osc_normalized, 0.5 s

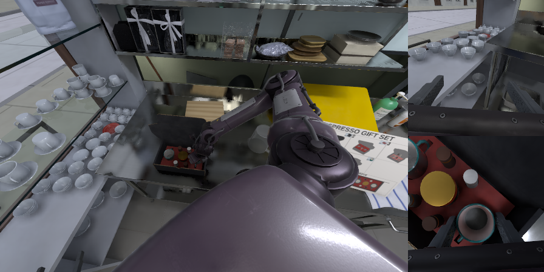R 413 -270 897, 34 -4 -94, -7 -100 1, 66. L 407 373 909, 90 -33 -29, -35 -94 -4, 110. Base. Head -42 52. Camera 109 -50 1577, 46 -41 -79, -67 -74 0

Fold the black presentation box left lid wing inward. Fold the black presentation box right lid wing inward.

[0.022, 0.071, 0.275, 0.004, -0.065, 0.063, -0.21, 0.000, 0.000, 0.000, 0.000, 0.000, 0.000, -1.00, 0.000, 0.000, 0.000, 0.000, 0.000]
